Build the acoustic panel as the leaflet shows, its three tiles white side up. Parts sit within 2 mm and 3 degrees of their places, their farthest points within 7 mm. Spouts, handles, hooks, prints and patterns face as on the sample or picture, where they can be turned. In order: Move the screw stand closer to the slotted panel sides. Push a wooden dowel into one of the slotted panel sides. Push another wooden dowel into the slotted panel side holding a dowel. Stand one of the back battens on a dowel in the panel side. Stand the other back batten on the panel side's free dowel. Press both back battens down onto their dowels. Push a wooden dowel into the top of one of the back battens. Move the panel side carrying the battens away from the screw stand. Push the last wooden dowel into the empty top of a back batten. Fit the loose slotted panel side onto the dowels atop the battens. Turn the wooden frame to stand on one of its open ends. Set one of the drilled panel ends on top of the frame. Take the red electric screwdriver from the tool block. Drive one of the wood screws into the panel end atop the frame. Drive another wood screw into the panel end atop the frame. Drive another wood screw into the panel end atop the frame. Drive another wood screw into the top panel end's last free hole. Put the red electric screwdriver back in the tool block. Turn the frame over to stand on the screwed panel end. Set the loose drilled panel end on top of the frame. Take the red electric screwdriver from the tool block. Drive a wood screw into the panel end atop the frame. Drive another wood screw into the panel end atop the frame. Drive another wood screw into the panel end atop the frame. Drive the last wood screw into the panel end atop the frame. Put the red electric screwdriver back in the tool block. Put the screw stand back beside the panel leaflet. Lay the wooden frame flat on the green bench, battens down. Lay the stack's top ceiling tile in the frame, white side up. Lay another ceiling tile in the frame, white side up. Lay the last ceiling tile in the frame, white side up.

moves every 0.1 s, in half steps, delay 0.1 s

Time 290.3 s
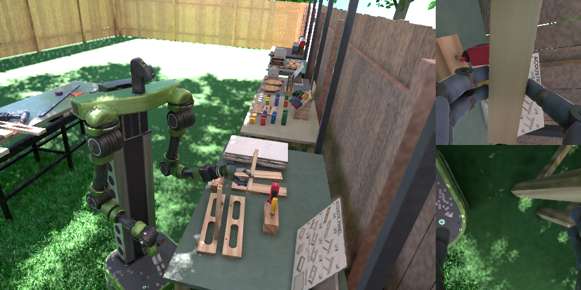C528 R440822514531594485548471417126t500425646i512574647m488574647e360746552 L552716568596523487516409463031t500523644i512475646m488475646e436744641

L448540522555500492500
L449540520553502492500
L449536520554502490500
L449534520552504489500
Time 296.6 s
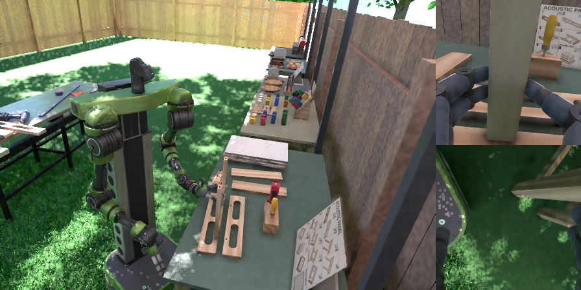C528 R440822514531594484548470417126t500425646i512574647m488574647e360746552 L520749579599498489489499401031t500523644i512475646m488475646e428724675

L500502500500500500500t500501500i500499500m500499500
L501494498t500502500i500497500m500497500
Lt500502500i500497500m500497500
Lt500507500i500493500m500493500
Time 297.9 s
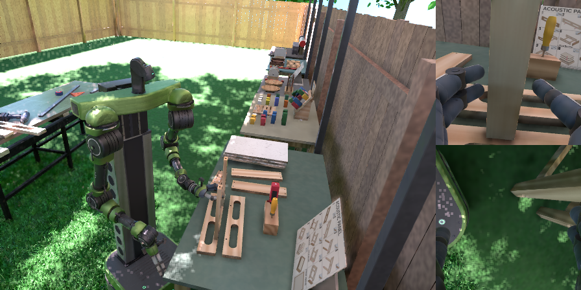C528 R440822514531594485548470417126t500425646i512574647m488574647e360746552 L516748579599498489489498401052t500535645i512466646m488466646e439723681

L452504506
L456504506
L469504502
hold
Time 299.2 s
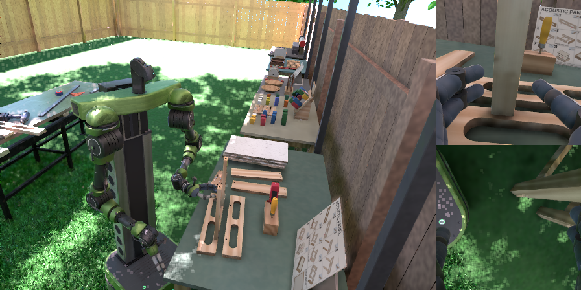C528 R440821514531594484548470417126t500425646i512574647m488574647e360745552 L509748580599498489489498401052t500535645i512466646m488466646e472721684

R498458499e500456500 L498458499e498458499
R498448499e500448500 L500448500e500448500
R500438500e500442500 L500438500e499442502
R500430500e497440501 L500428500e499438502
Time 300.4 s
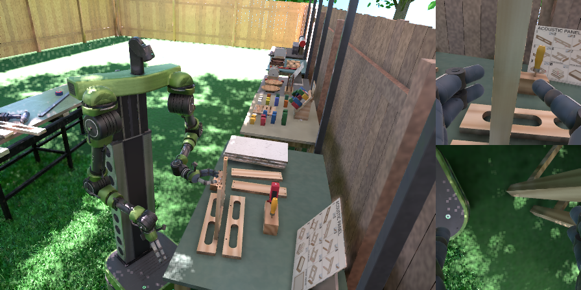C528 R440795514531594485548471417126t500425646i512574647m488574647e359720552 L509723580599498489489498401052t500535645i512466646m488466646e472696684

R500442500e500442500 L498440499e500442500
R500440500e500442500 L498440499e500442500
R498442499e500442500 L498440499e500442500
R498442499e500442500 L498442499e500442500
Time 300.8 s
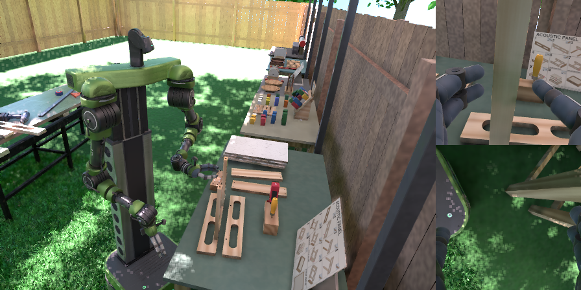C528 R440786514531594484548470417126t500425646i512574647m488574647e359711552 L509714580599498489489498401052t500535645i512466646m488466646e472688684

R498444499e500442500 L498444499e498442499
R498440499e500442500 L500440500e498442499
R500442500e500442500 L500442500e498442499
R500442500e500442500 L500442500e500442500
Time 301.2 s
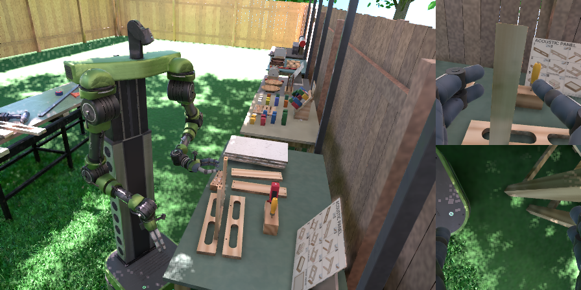C528 R440778514531594485548471417126t500425646i512574647m488574647e359703552 L509705580599498489489498401052t500535645i512466646m488466646e472679684

R500444500e500442500 L498444499e500442500
R500442500e500442500 L498442499e500442500
R498444499e500442500 L498442499e500442500
R498442499e500442500 L498442499e500442500
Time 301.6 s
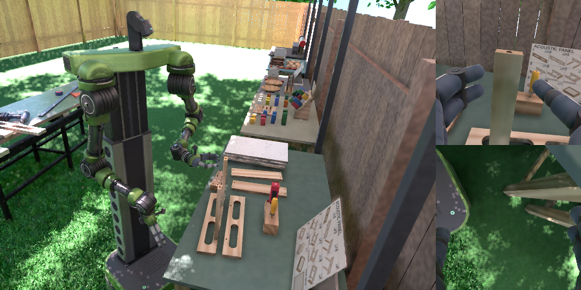C528 R440769514531594485548470417126t500425646i512574647m488574647e359694552 L509697580599498489489498401052t500535645i512466646m488466646e472670684

R498442499e500442500 L498442499e500442500
R498442499e500442500 L498442499e500442500
R500442500e500442500 L498442499e500442500
R500442500e500442500 L498442499e500442500
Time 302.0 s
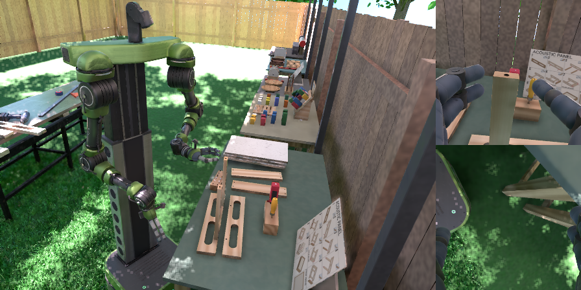C528 R440761514531594484548470417126t500425646i512574647m488574647e359685552 L509688580599498489489498401052t500535645i512466646m488466646e472662684

R500440500e500442500 L498440499e500442500
R500442500e500442500 L500442500e500442500
R498442499e500442500 L500442500e498442499
R498444499e500442500 L500442500e498442499
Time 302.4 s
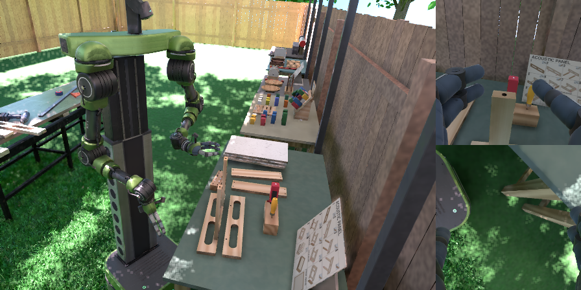C528 R440752514531594485548470417126t500425646i512574647m488574647e359676552 L509679580599498489489498401052t500535645i512466646m488466646e472653684

R498448499e502442501 L498446499e500442500
R498454499e503442499 L498452499e500444496
R500464500e503452499 L498464499e502454496
R500474500e503466499 L498474499e499468497
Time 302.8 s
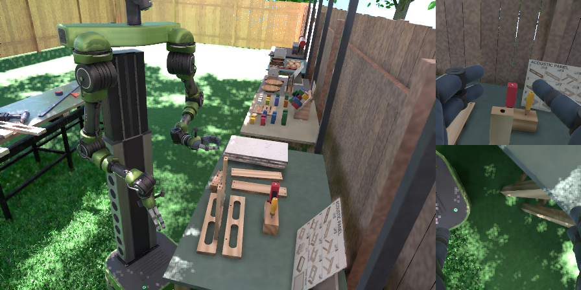C528 R440743514531594485548471417126t500425646i512574647m488574647e360668552 L509671580599498489489498401052t500535645i512466646m488466646e472644684

hold
hold
hold
hold
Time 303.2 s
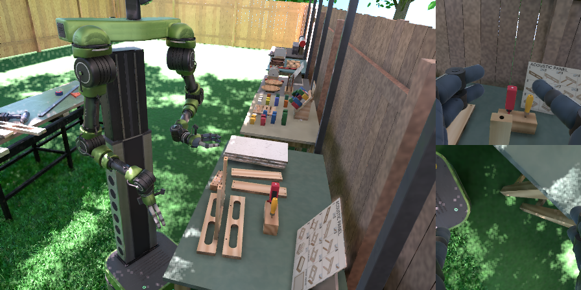C528 R440742514531594485548471417126t500425646i512574647m488574647e360666552 L509669580599498489489498401052t500535645i512466646m488466646e472642683

hold
Lm500501500
L498498499498496506500t500491500i500509500m500509500
L499498497494490510500t500488500i500511500m500512500
L500500496488484519500t500488500i500511500m500512500
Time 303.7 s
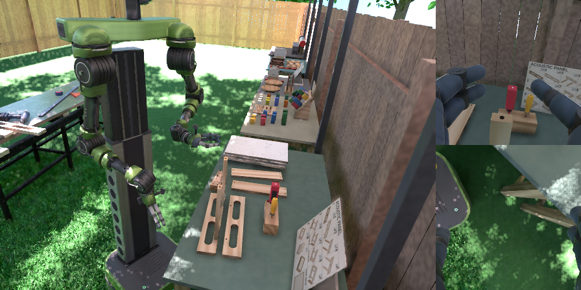C528 R440742514531594484548470417126t500425646i512574647m488574647e360666552 L509669580600501492492497400035t500527645i512474646m488474646e473643683

L502504494484478524500t500489500i500511500m500512500
L505508493480474528500t500498500i500501500m500501500
L508514492476470531500t500489497i500508498m500508498
L511516494476470533500t500497500i500502500m500503500
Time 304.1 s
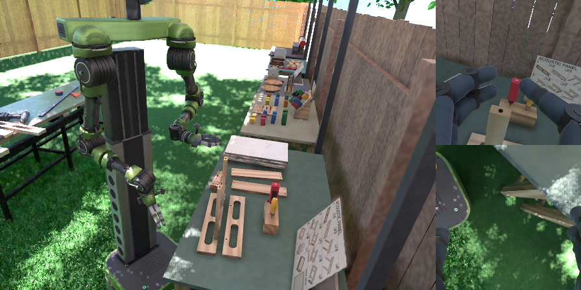C528 R440742514531594484548471417126t500425646i512574647m488574647e360666552 L510671580599515504506486401018t500517644i512481645m488482646e471647678

L512520492476468533500t500497501i500503501
L514520493476470533500i500502501m500502501
L516522492476468533500t500500501i500501500m500500501
L518522492476470533500t500483493i500512496m500513496
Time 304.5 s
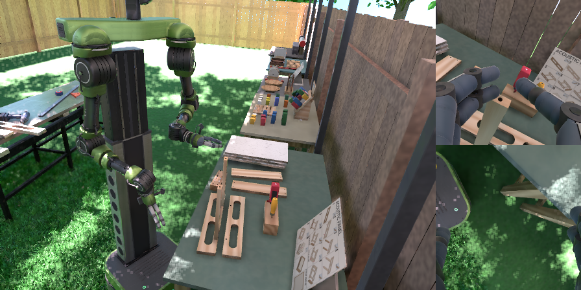C528 R440742514531594485548471417126t500425646i512574647m488574647e360666552 L512674579594531515523477405016t500517646i512483646m488484647e463652673

L518520492476470533500t500499500i500502500m500501500
L516518492475470535500
L516516493475470535500
L516514493475470535500
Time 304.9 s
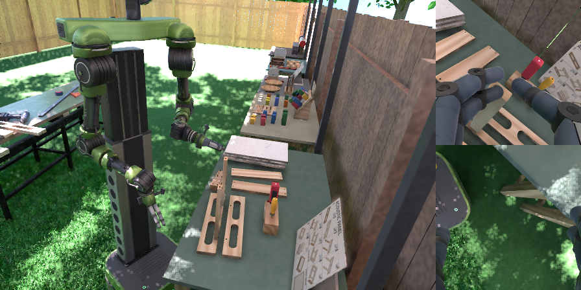C528 R440742514531594485548471417126t500425646i512574647m488574647e360666552 L515678578582552525545471415012t500515645i512486646m488486646e456657666

L517512496476470533500
L517510496476470533500
L516510498476470533500
L514508497475470535500
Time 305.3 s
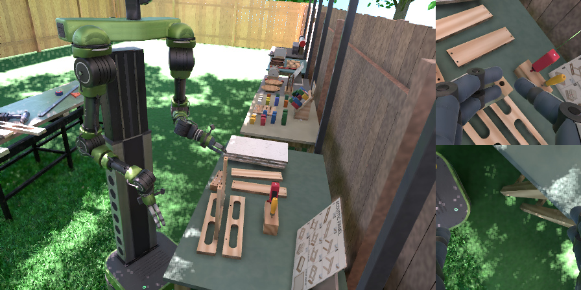C528 R440742514531594485548471417126t500425646i512574647m488574647e360666552 L517680578569567529560470426013t500515646i512485646m488486646e450660658

L514506497475470535500
L513504499475470535500
L513502499476470533500
L513500499476472533500
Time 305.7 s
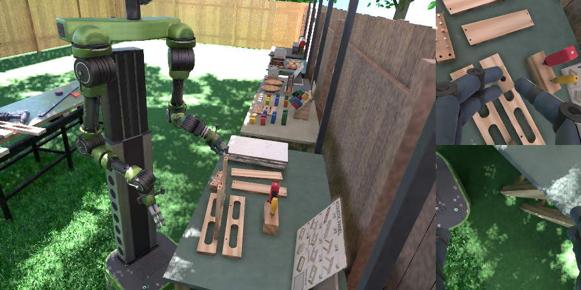C528 R440742514531594485548471417126t500425646i512574647m488574647e360666552 L518682578550581529576474441013t500515646i512485646m488486646e446664649

L513500499475472535500
L513500501475472535500
L512500503475470535500
L510498502476470533500
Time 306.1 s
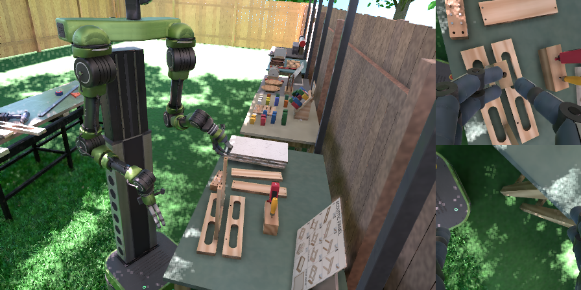C528 R440742514531594485548471417126t500425646i512574647m488574647e360666552 L520682577528593522589483458013t500515646i512485646m488486646e445666640

L510498502476470533500
L510496502476470533500
L509498504475472535500
L508498506475472535500
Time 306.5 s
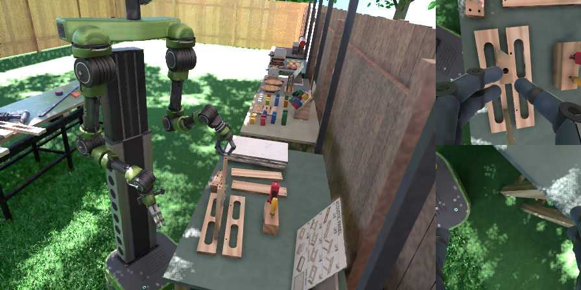C528 R440742514531594485548471417126t500425646i512574647m488574647e360666552 L521682577511598514596494472013t500515646i512485646m488486647e447668631

L508498506475472535500
L508496506475470535500
L508498506476470533500
L507500505476472531500
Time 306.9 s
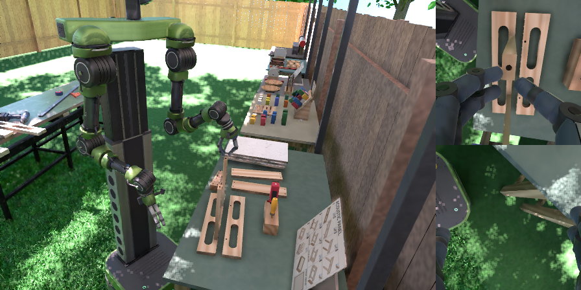C528 R440742514531594485548471417126t500425646i512574647m488574647e360666552 L522682578491600501599509487013t500515646i512485646m488485647e451669624

L507504505477474529500
L502516505482482523500
L500524504489488515500
L499522502
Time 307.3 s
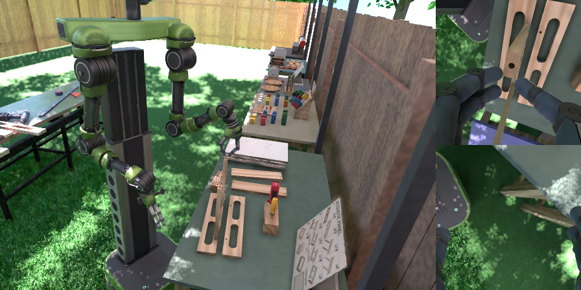C528 R440742514531594485548471417126t500425646i512574647m488574647e360666552 L523685578478597489598522496013t500515646i512485646m488486647e453669622

hold
L497506501
hold
hold
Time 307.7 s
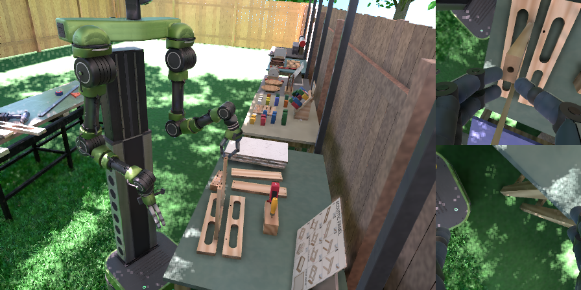C528 R440742514531594485548471417126t500425646i512574647m488574647e360666552 L523686578477597488597522497013t500515646i512485646m488486647e452669622

L499500502
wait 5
L508498497497500501500
L519502491
L519510491496498500500
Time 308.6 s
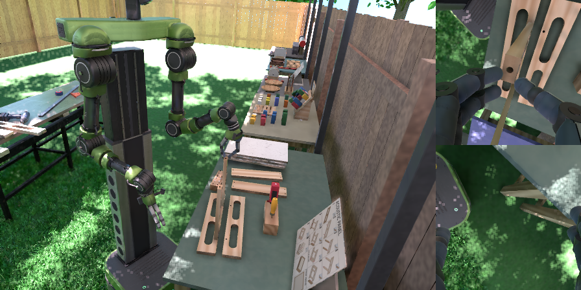C528 R440742514531594485548471417126t500425646i512574647m488574647e360666552 L524686578477597488597523497013t500515646i512485646m488486647e453669622

L514520493
L503526497
L498528499
L496528500
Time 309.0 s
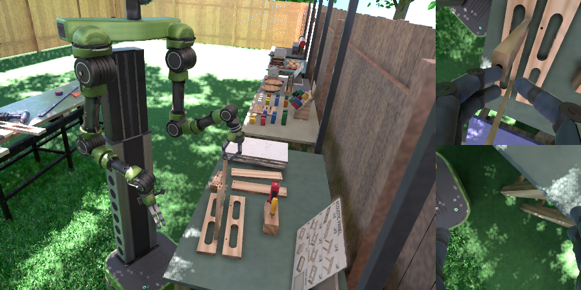C528 R440742514531594485548471417126t500425646i512574647m488574647e360666552 L526689576477596486597523497013t500515646i512486646m488486647e453669621

L496530500
L496536500i500499502
L496540498
L498538499i500498505
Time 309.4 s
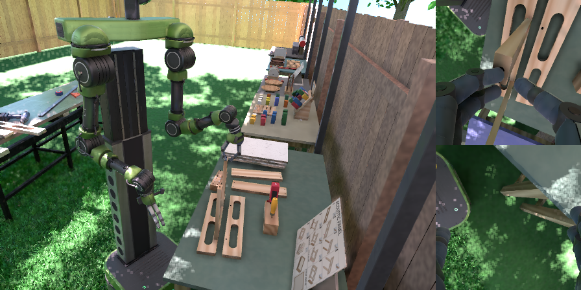C528 R440742514531594485548470417126t500425646i512574647m488574647e360665552 L525691576477596486597523497011t500515646i512488642m488486647e452669622

Li500496506
Li500494508
Li500490510
Li500487511
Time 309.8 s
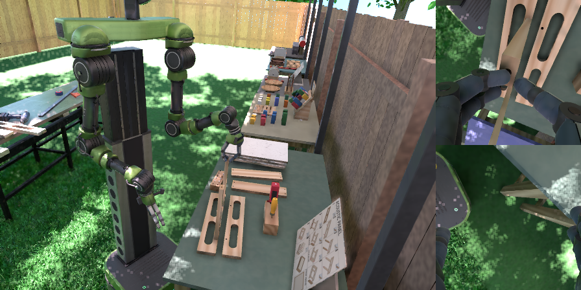C528 R440742514531594485548470417126t500425646i512574647m488574647e360665552 L525691576478597486598522498008t500516646i512495639m488486647e452669622

Li500483513
L498528504i500480514
L498510504i500478513
L500490504i500477512
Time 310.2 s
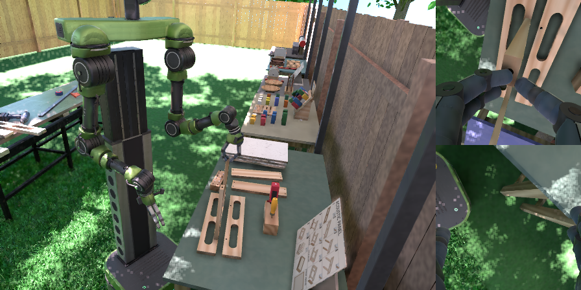C528 R440742514531594485548470417126t500425646i512574647m488574647e360666552 L525690576478597486598522498010t500516646i512493643m488486647e452669622

L503464503i500478510
L504440495500502500500i500484506
L497424466500506500500
L486422429500510500500i500506497
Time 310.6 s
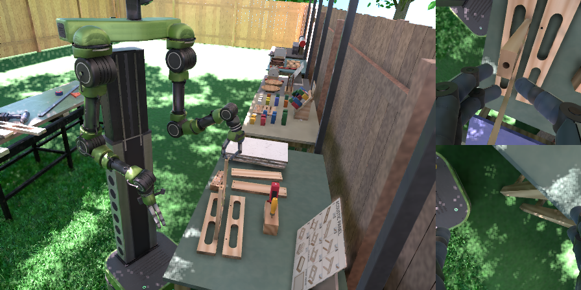C528 R441742514531594485548471417126t500425646i512574647m488574647e360666552 L526682574477596487597523496020t500516646i512472653m488486647e456670620

L477438393500514500500i500512495
L474458370500516500500i500512495
R498500499 L472478359500516500500i500507497
L471490354500516500500i500503498
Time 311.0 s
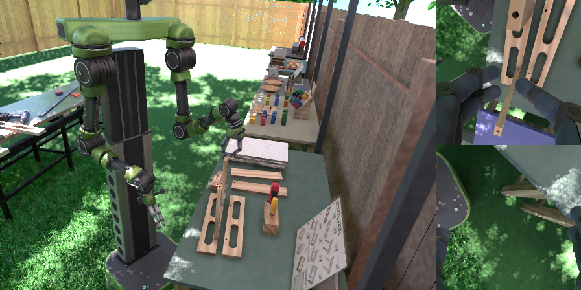C528 R440742514531594485548471417126t500425646i512574647m488574647e360666552 L522676558476597489597522490014t500516646i512484648m488486647e466669612

L470498351498518499500
L469504351498518499500
L468510353497518501500
L469516355497516501500
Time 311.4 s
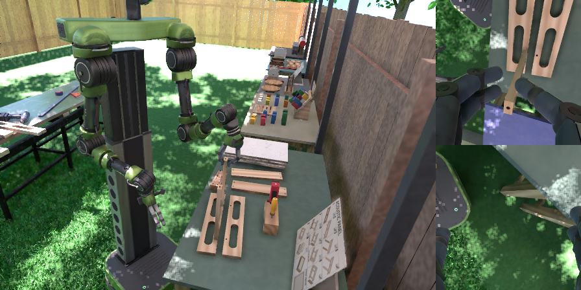C528 R440742514531594485548471417126t500425646i512574647m488574647e360666552 L518676536476597491596522481013t500516646i512485647m488486647e472667601

L471526365498516499500
L474536379498514499500
L479546414
L486548449
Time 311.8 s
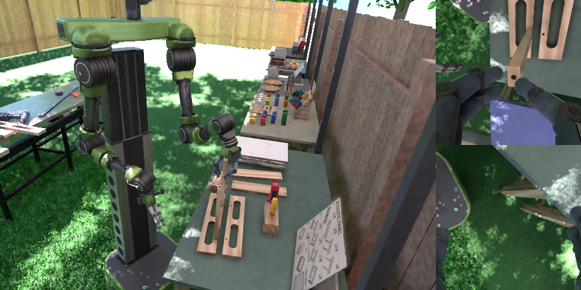C528 R440742514531594485548471417126t500425646i512574647m488574647e360666552 L514682515475597493594523473013t500516646i512485647m488486647e474664591

L494536478
hold
hold
hold
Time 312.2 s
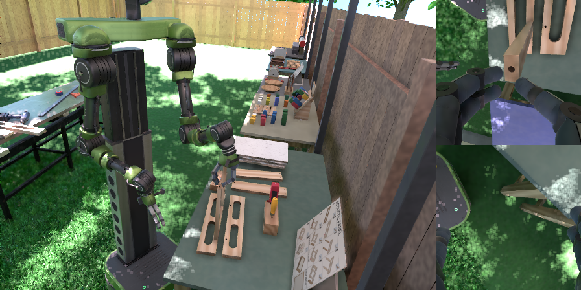C528 R440742514531594485548471417126t500425646i512574647m488574647e360665552 L514686513475597493594522473013t500516646i512485647m488486647e474664591

hold
L499500502
L499500502500502500500
L503500497
L509500493
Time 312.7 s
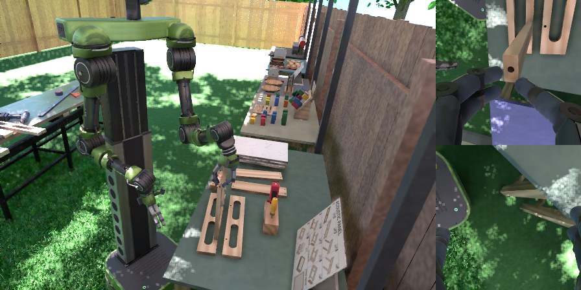C528 R440742514531594485548471417126t500425646i512574647m488574647e360666552 L514686513475597493593522472013t500516646i512485647m488486647e474664591

L513502488
L513504488500502500500
L510512491
L504520495
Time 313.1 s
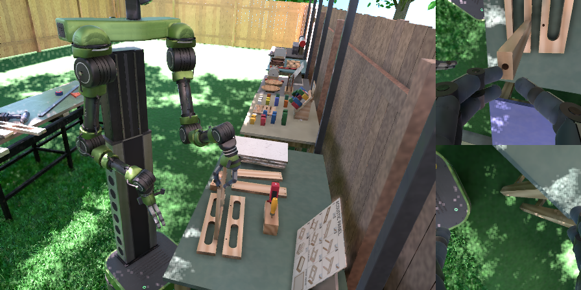C528 R440742514531594485548471417126t500425646i512574647m488574647e360666552 L516686512475596493593523472013t500516646i512485647m488486647e475663589

L501526498500500500500
L497528501
L497528503
L495532502
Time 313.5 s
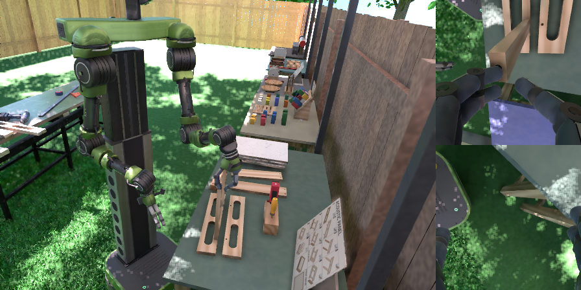C528 R440741514531594485548471417126t500425646i512574647m488574647e360665552 L516689511474596493593523471013t500516646i512485646m488486647e475663589

L495538502
L497542503i500499503
L497540503
L499536502i500498505
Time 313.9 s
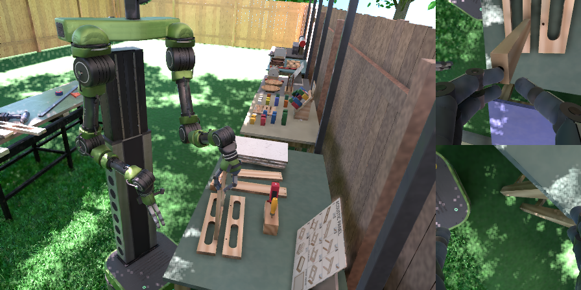C528 R440741514531594484548470418126t500425646i512574647m488574647e360665552 L516691511474596493593523471012t500516646i512487642m488486647e475663590

Li500496507
Li500494508
Li500492509
Li500490510
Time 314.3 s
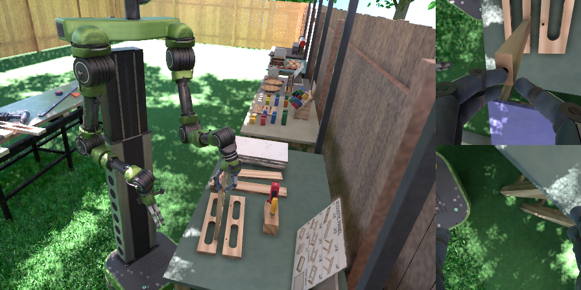C528 R440741514531594484548470418126t500425646i512574647m488574647e360666552 L516691511475596493593523471010t500516646i512492641m488486647e475663589

Li500487511
L497530503i500485512
L498514504i500484511
L500492504i500484510
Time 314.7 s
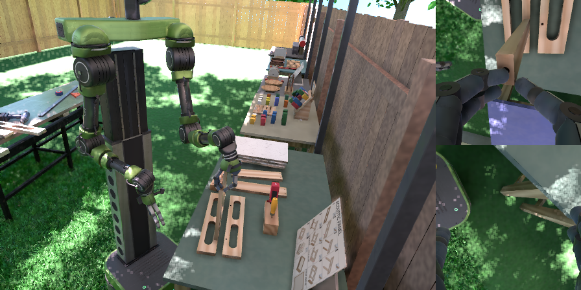C528 R440741514531594484548470418126t500425646i512574647m488574647e360666552 L516690511475597493593522471011t500516646i512489644m488486647e475663589

L507472509
L514454519499496502500
L531464552498490504500i500493502
L547488584500482506500i500502498
